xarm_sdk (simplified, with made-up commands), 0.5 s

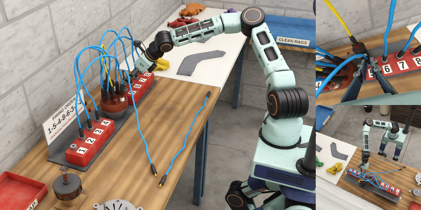R 716 -131 119, 65 2 -76, 0 -100 -3, 14. Base. Camera 52 1094 924, 32 -76 -56, -93 -38 -2
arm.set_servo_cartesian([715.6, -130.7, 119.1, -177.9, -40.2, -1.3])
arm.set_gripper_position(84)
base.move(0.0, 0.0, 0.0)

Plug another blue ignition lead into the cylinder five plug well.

arm.set_servo_cartesian([714.0, -130.3, 94.6, -178.0, -38.3, -1.3])
arm.set_gripper_position(1)
